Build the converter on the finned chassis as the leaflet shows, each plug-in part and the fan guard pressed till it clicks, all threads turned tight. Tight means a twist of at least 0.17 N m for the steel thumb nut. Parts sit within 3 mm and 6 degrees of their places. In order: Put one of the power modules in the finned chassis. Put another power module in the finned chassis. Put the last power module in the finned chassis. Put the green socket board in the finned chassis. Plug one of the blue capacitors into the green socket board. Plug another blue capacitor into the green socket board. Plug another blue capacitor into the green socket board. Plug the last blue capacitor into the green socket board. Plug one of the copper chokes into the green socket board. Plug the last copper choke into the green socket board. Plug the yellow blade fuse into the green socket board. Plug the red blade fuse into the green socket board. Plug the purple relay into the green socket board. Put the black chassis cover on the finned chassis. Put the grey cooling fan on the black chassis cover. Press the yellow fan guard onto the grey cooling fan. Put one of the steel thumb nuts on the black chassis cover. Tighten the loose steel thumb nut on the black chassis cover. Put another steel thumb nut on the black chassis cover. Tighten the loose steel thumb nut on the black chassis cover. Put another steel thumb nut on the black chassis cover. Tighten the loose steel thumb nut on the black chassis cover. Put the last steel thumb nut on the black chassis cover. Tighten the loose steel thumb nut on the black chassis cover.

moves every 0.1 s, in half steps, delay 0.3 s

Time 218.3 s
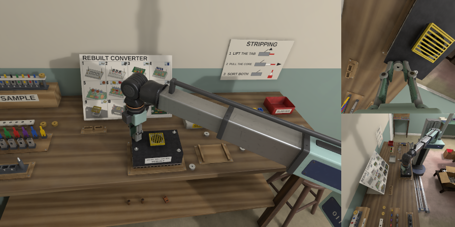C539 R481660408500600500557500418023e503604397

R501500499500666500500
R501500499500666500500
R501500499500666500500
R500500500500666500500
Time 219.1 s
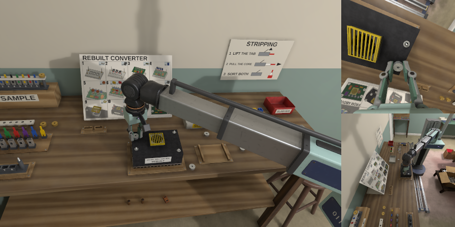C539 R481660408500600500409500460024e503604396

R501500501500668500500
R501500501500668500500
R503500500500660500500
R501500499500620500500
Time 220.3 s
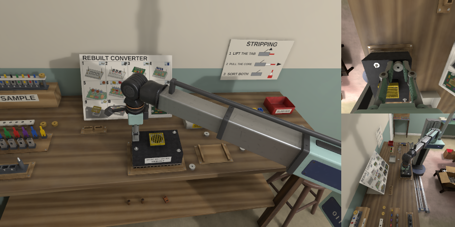C539 R481660409500600501486499599024e503604397

R503500497500500500505
hold
hold
hold
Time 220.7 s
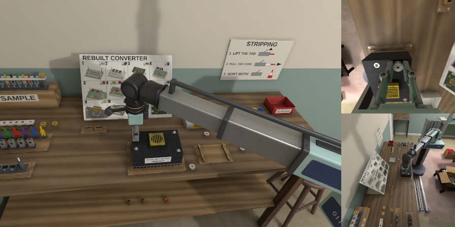C539 R481660409500600501487499599024e503604397

hold
R500494500
R501476499500494500500
R509454497500486500500
R521446493500468500500
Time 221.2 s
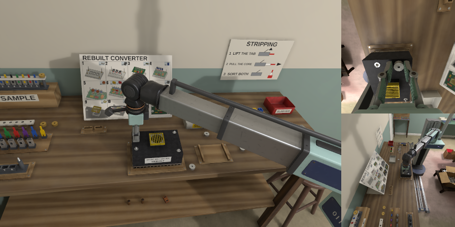C539 R481660408500600501487499599029e503604396

R534448489500450500500
R550464486500432500500
R558482483499418499503
R563494482500410500500
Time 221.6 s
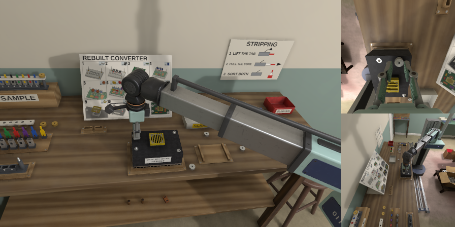C539 R482656408500600501483499599029e504600396

R564500480500406500500
R564502480500406500500
R564502480500406500500
R564504480500406500500
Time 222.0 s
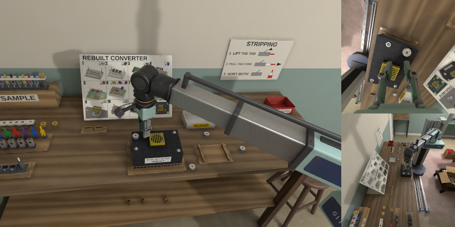C539 R490651405500600500444500583032e512596394

R566504479500404500500
R566504479500404500503
R567504480501404499500
R565502482501406499500
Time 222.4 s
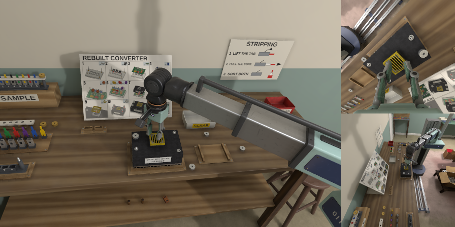C539 R500651402499600500411499545032e523596390

R565502482500406497500
R565502482499406499500
R567504480499406499500
R567506480500406500500
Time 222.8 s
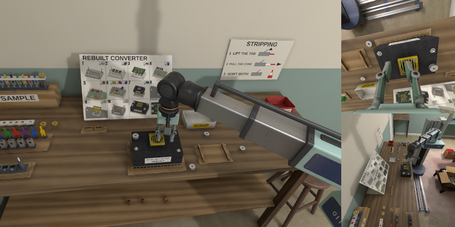C539 R511652399499600500400499495035e533597387

R566506479500404500500
R566512479500404500500
R566520479500406500500
R563532482500412500500
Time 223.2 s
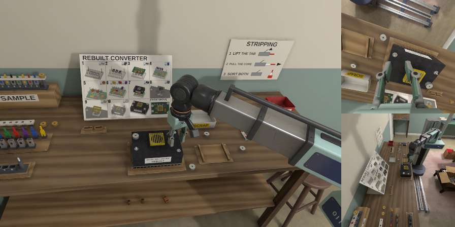C539 R520652397500600500412500453035e543597384

R556544483500420500500
R547564485500432500500
R538582488501444499500
R528588492501460499500
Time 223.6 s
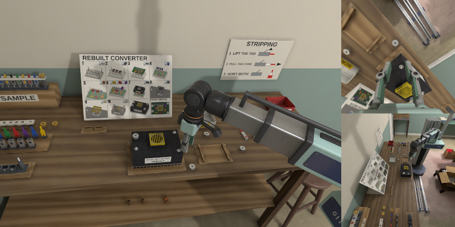C539 R531655393500600500451500413035e553600380

R517582495
R509556497500488500500
hold
hold
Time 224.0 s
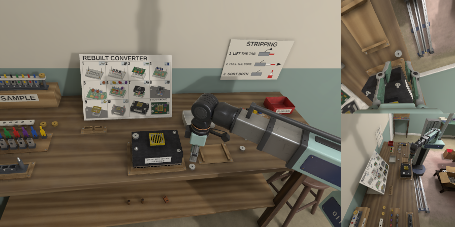C539 R538666391500600500483500402035e559609378

hold
hold
R499520501
R499538501500502500500
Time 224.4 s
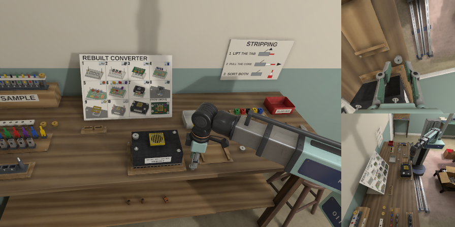C539 R539673391500600500488500401035e560615377

R499552501
R500552500
R500536500
hold
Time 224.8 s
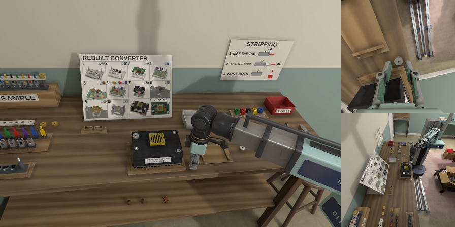C539 R539675391500600500488500401035e560617378

hold
hold
R500500500500500500465
hold
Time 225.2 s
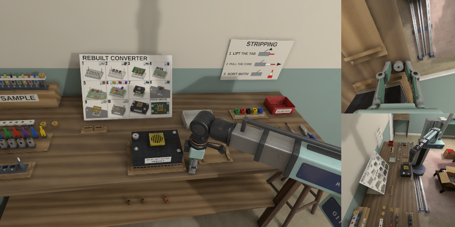C539 R539682391500600500487500401035e560622378

hold
hold
hold
hold
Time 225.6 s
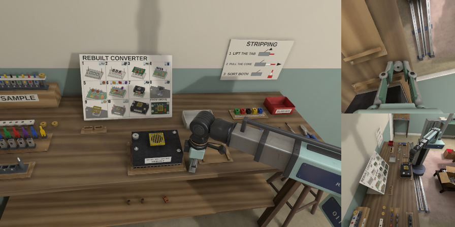C539 R539682391500600500487500401024e560622378

R500476500
R500446500
R499408499500498500500
R496384498500494500500
R486384500500482500500
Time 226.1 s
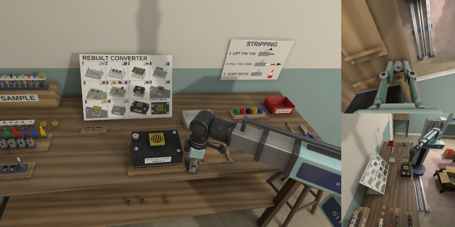C539 R539681391500600500487500401024e560622378

R476398501500466500500
R462420503499448499500
R450440503499432499500
R440458504500420500500
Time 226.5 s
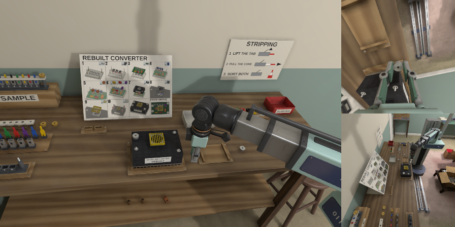C539 R538664391500600500492500400024e559609377

R435472504500414500500
R432482504500410500500
R432488504500410500500
R432490504500408500500
